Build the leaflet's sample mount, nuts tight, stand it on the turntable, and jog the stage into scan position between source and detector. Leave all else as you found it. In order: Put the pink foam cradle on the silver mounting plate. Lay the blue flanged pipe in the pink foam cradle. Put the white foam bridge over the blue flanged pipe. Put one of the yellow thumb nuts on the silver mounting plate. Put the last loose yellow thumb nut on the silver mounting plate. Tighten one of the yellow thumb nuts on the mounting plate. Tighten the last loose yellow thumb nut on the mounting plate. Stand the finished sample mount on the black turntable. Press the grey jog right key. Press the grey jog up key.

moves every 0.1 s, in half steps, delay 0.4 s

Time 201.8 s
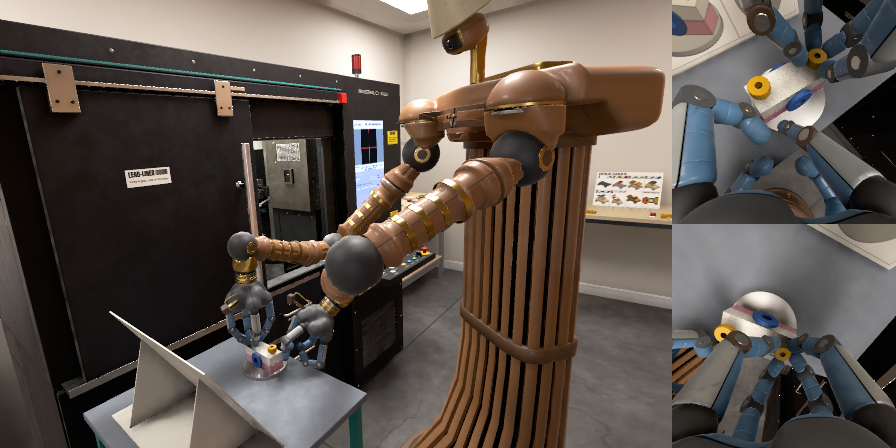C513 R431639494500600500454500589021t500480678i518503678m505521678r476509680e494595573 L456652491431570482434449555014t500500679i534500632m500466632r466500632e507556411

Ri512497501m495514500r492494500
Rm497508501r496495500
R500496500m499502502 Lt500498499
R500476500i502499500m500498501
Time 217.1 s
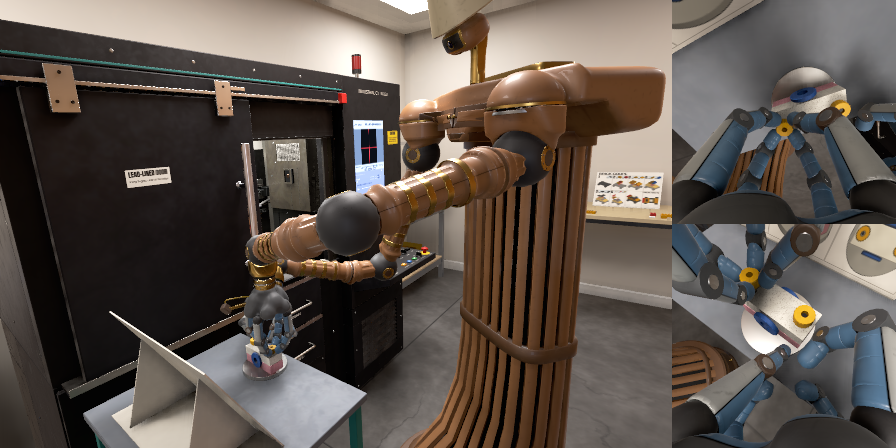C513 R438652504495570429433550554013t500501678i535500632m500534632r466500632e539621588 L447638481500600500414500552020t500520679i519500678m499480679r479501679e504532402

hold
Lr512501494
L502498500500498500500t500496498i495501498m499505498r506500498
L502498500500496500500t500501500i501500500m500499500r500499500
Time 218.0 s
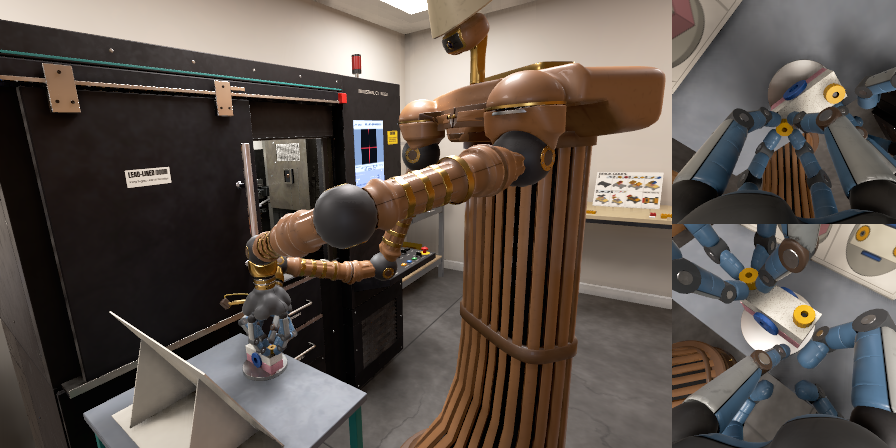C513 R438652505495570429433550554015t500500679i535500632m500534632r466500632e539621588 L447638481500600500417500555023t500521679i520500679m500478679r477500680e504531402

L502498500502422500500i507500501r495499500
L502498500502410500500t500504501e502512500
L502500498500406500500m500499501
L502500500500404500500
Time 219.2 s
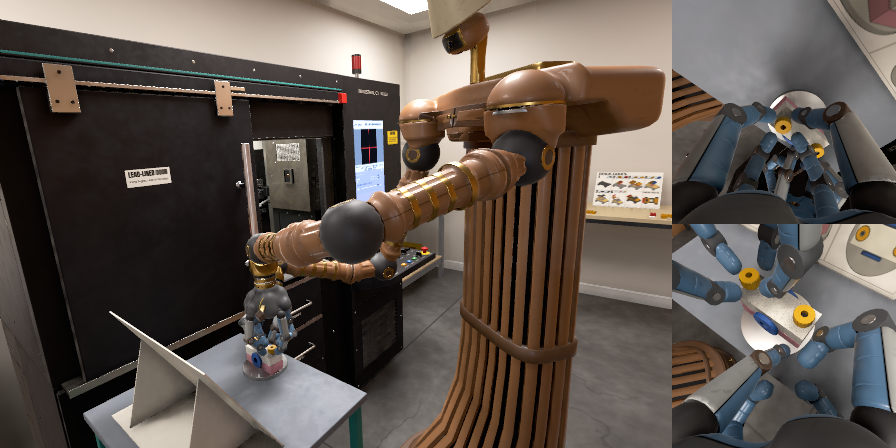C513 R438652504495570429433550554015t500500679i535500632m500534632r466500632e539621588 L447637481499600500448500415038t500529679i529500679m500471679r471500679e507539400

L502498500500406500500
L502498498500406500500e507524503
L502498500502404500500
Rt500500499 L502500500500404500500e507524503
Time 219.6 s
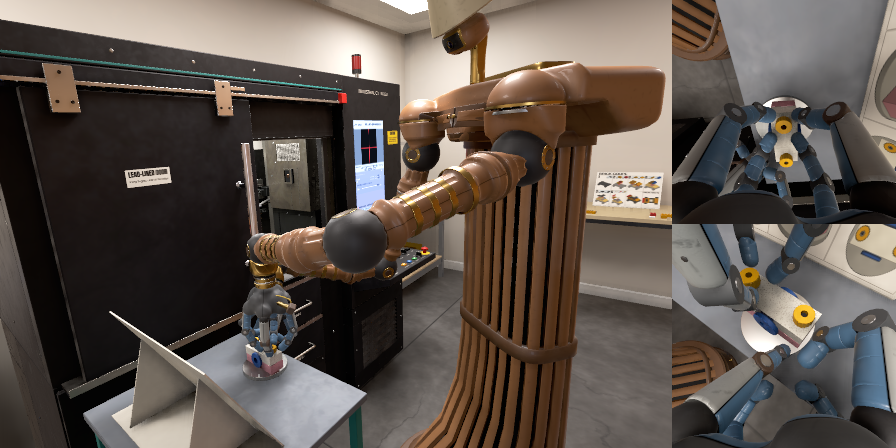C513 R438652505495570429433550554014t500500679i535500632m500534632r466500632e539621588 L447637482499600500528500404038t500529679i529500679m500471679r471500679e508543400

L502500500500404500500
L502498500500404500500e507524505
L502500500500404500500
Rt500502499 L502500500500404500500e508526507
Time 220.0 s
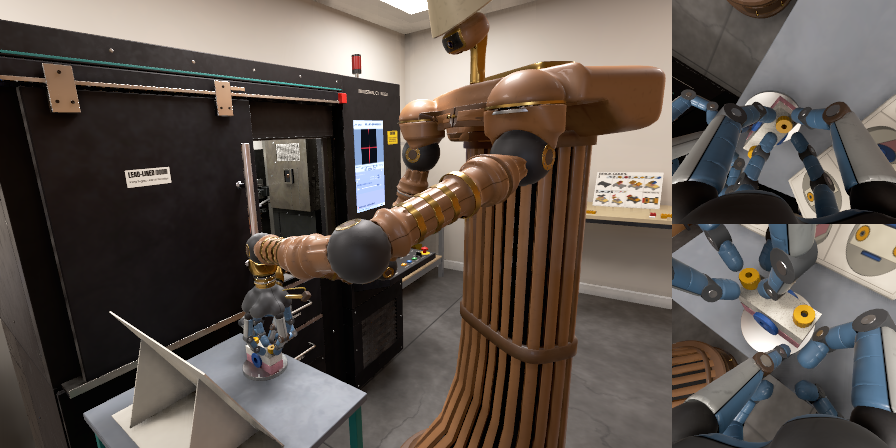C513 R438652504495570429433550554014t500500679i535500632m500534632r466500632e539621588 L447637481500600500585500448038t500529679i529500679m500471679r471500679e510549400

L502500500500404500500
L502498500500404500500e510530506
Rt500502499 L502500500500404502500
L502500500500406500500e510530508
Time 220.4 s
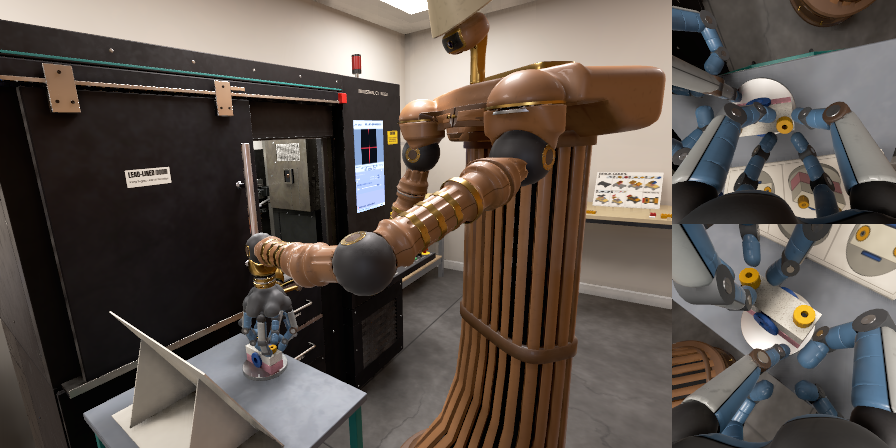C513 R438652504495570429433550554015t500499678i535500632m500534632r466500632e539620588 L447637481500600500600500510038t500529679i529500679m500471679r471500679e512555401

Rt500503499 L502500500500406500500
L502498500498404500500e511532512
Rt500502500 L502500502500402500500
L502498500500402500500e512534516
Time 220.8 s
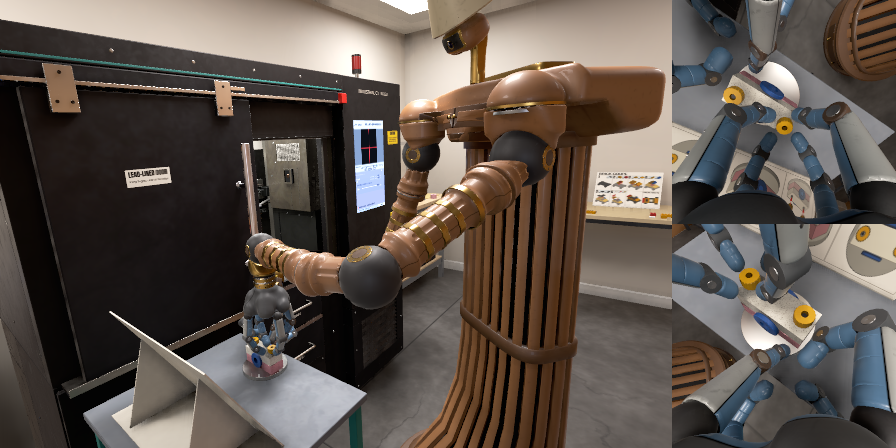C513 R438652504495570429433550554015t500500678i535500632m500534632r466500632e539621588 L447637481500600500567500574038t500529679i529500679m500471679r471500679e515562402

Rt500501500 L502502500498418500500
L502504500498444502500
L502504500500468500500e503510505
L502500500500488500500
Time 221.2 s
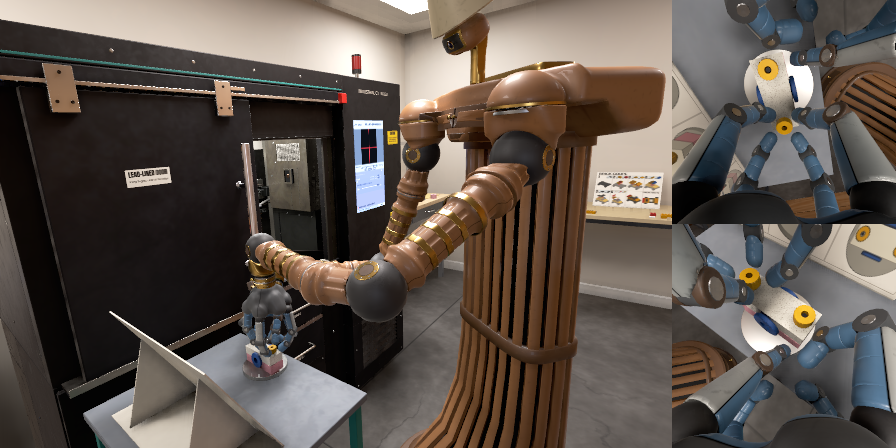C513 R438652504495570429433550554014t500501679i535500632m500534632r466500632e539621588 L447637482500600501499499600038t500529679i529500679m500471679r471500679e518569404

hold
Rt500500499
Lt500499500i499500500m500501500
Rt500497501 Lt500495500i495500500m500506500r505500500
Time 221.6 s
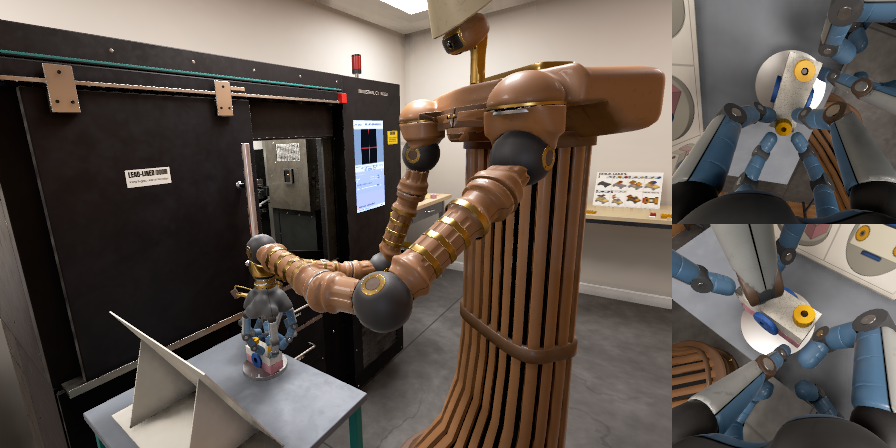C513 R438652505495570429433550554013t500501679i535500632m500534632r466500632e539621588 L447638481500600500461500592038t500529679i529500679m500471679r471500679e519572406

Rt500500499 L502500498500502500500
L502500498500504500500t500495500i494500500m500506500r505500500
L502498500500504500500t500495500i494500500m500506500r505500500
L502498500500506500500t500495500i494500500m500506500r505500500
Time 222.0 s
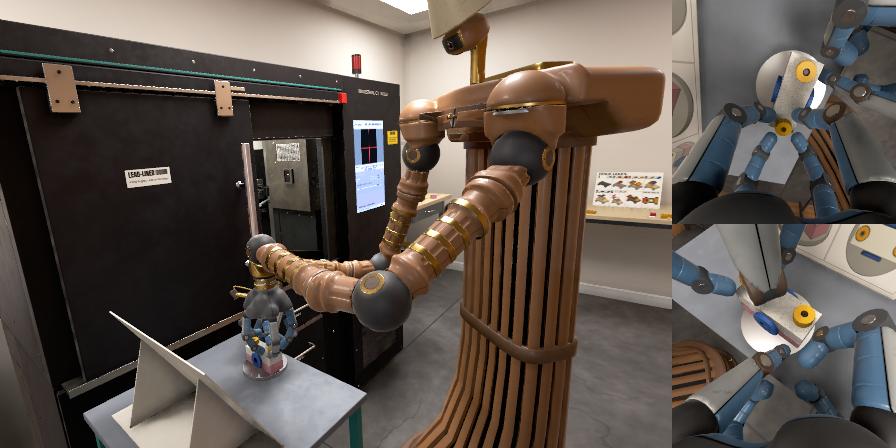C513 R438652504495570429433550554015t500500679i535500632m500534632r466500632e539621588 L447638482500600500462500592035t500527679i528500679m500473679r472500679e519572406

Rt500499501 L502498500500508500500t500495500i494500499m500502499r505500500
L502500500500532502500t500499499i498500499m500504498r502500499
L502500500500572502500t500496497i494500496m500509495r506500496e488472490
Rt500502499 L502500500500594500500t500493496i489501494m501514494r510500494
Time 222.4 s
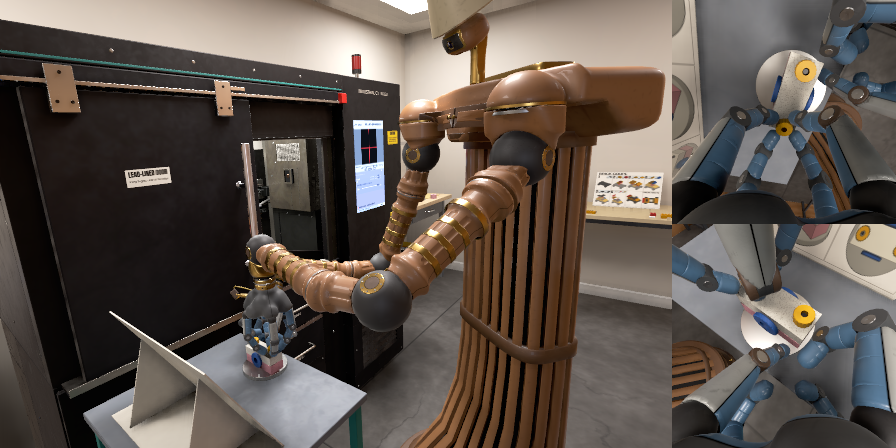C513 R438652504495570429433550554015t500499678i535500632m500534632r466500632e539621588 L447638481500600500464500593023t500521679i522500679m500478680r477500679e519572406

L502498500500598500500t500491495i487501493m501515492r512500493e482462492
L502498500500596500500m501514493r512499494
Rt500503499 L500498500500596500500t500492496e484464493
L502496500500596500500i488500494
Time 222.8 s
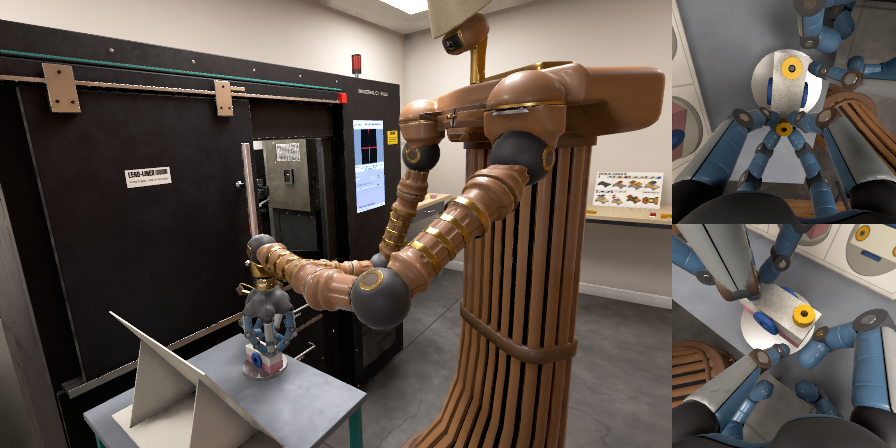C513 R438652505495570429433550554015t500499679i535500632m500534632r466500632e539621588 L447638481500600500511500599021t500520679i520500679m500480679r479500679e517567404

Rt500502499 L502498500502596500500e487468495
L502498500502596498500
L502496500500596500500e485468499
L502496500500596500500
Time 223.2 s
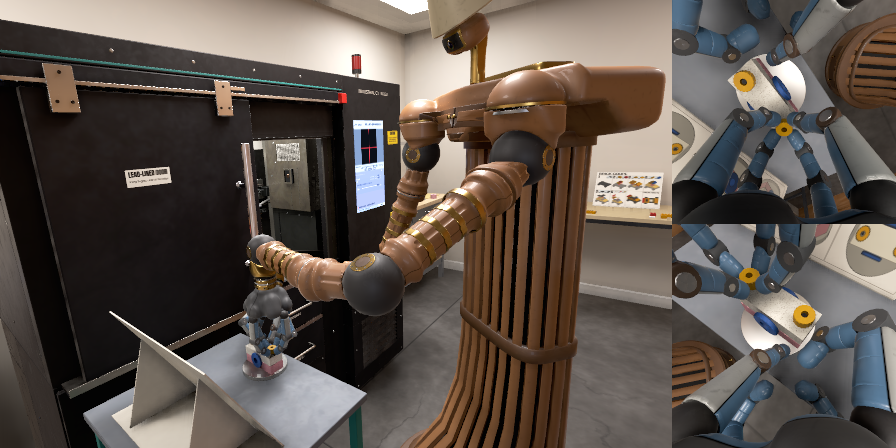C513 R438652504495570429433550554014t500500679i535500632m500534632r466500632e539621588 L447638481499600500575501566020t500520679i519500679m500480679r479500678e514560401

L500496500500596500500
Rt500502500 L502498500500596500500e488470501
L502498500500596500500
L502496500500596500500
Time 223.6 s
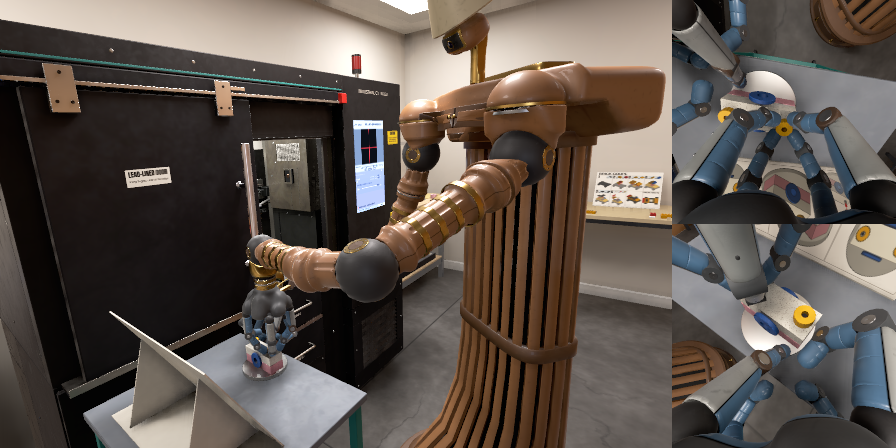C513 R438652504495570429433550554014t500500679i535500632m500534632r466500632e539621588 L447638481500600500600500507020t500520679i520500679m500480679r479500678e511553400

Rt500500499 L500496502500596500500i488499494m499513493r511501495e489476504
Rt500501499 L502498502500598500500
Rt500498500 L502496502500598500500e491476504
Rt500501499 L502496500500596500500
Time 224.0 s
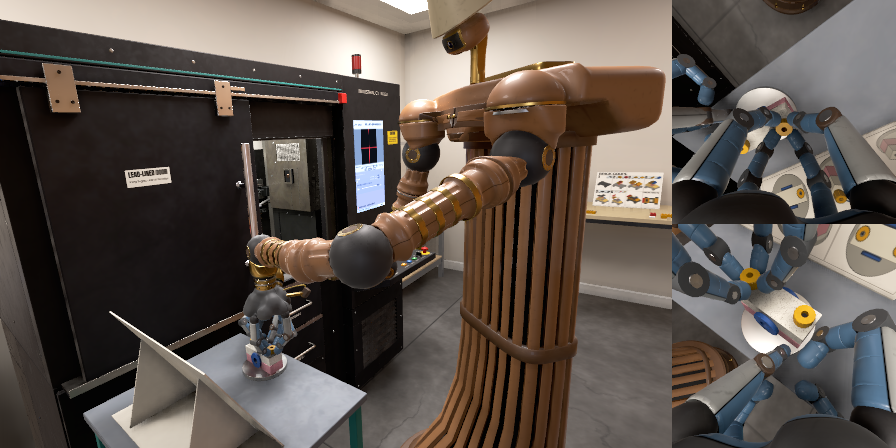C513 R438652504495570429433550554014t500501679i535500632m500534632r466500632e539621588 L447638481500600500579500438020t500520679i519500679m500480679r479500678e509547400

L500498500500596500500e493480504
L500498500500596500500
L502496500500596500500m501512494r511498494e491480506
Rt500501500 L502496502500594500500
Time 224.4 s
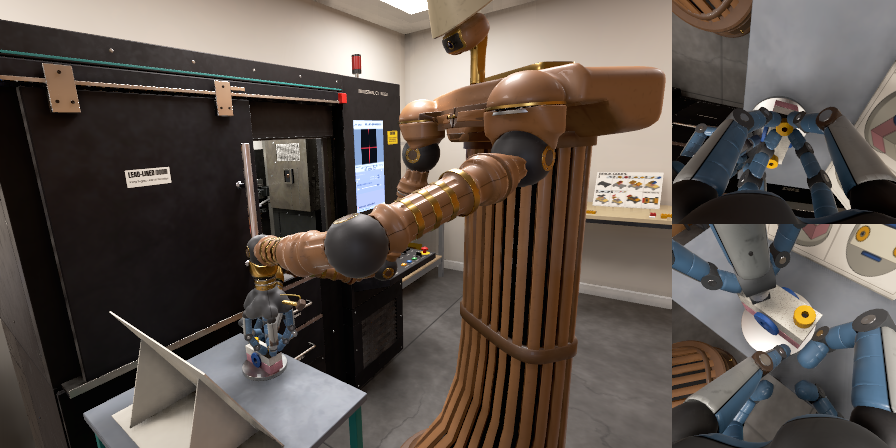C513 R438652504495570429433550554015t500500679i535500632m500534632r466500632e539620588 L447638481500600500515500401020t500520679i519500679m499480679r479501679e508542400

L502496502500592502500e495484503
L502498502500592502500e491478506
L500498500500592500500e490472508
L502496500500592500500e491478508
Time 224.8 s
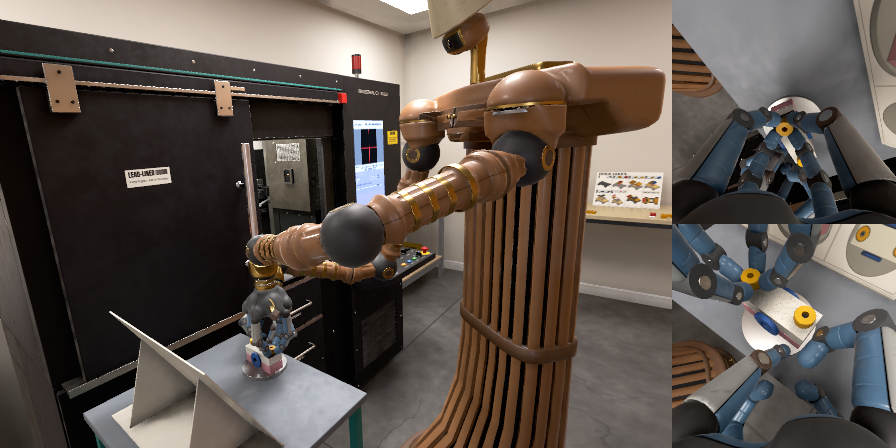C513 R438652504495570429433550554014t500500678i535500632m500534632r466500632e539621588 L447638481500600500445500416020t500520679i519500679m500480679r479501679e506538401

L500496500500592500500
L502496502500592500500e495490505
L502498502500592500500
Rt500500499 L502498500500592500500e495488505
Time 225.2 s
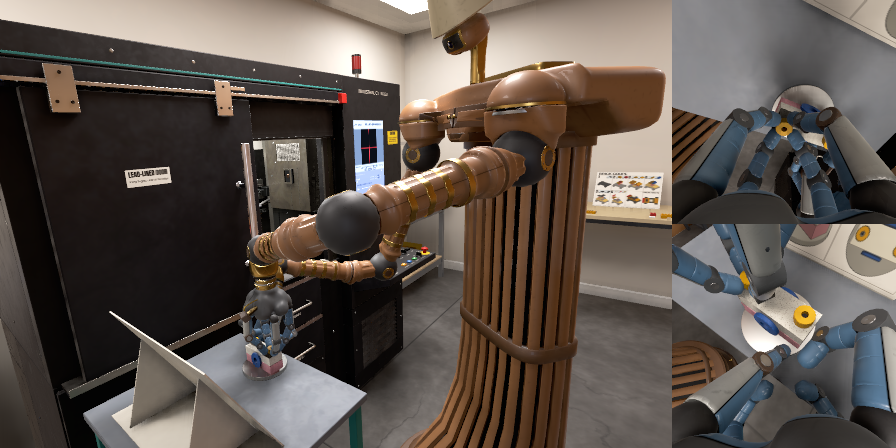C513 R438652504495570429433550554014t500500679i535500632m500534632r466500632e539620588 L447638481500600500402500481020t500520679i520500679m500480679r480500678e504532402

L502496500502572500500t500491496i488500494r511501495
L502496500500534500500
hold
Rt500502499
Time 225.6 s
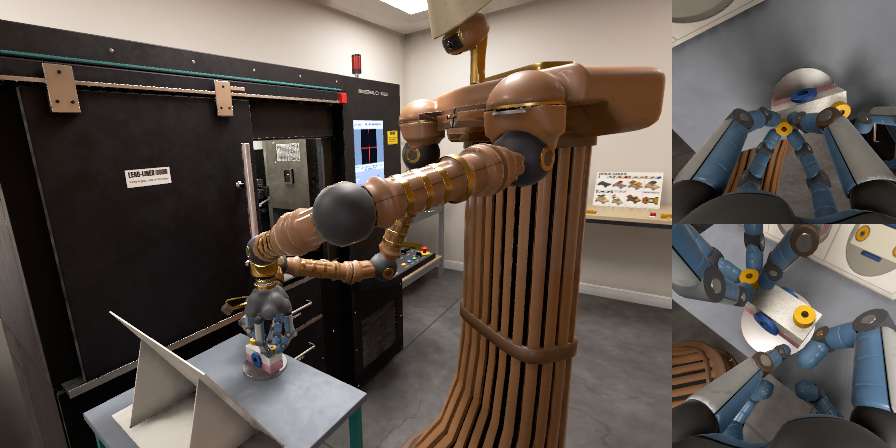C513 R438652505495570429433550554014t500500679i535500632m500534632r466500632e539621588 L447638481500600500409500542020t500520679i520500679m500480679r480500678e503529403

hold
hold
Rt500502499
Rt500503499 L502496500
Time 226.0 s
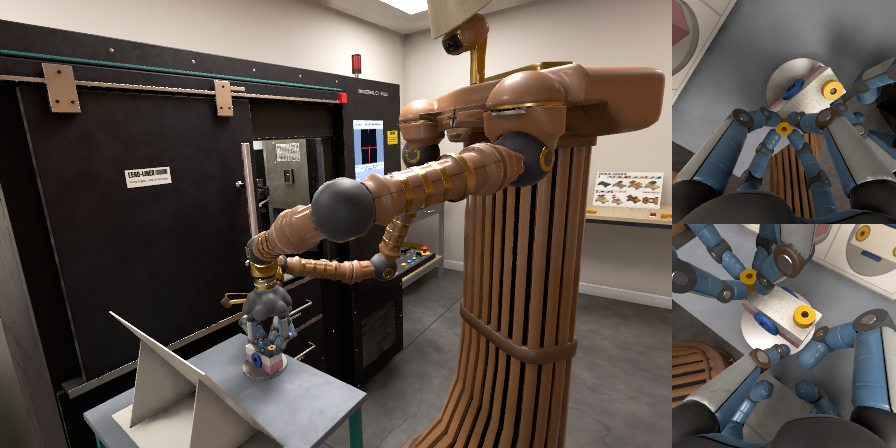C513 R438652504495570429433550554015t500500678i535500632m500534632r466500632e539621588 L447638481500600500421500562020t500520679i520500679m500480679r480500679e503529403

hold
Rt500502500
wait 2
Rt500499500 L502496500500498500500t500496498i494500497m500507497r506500497
Rt500500499 L502496500502496500500t500501500i499500500m500501500r501500500
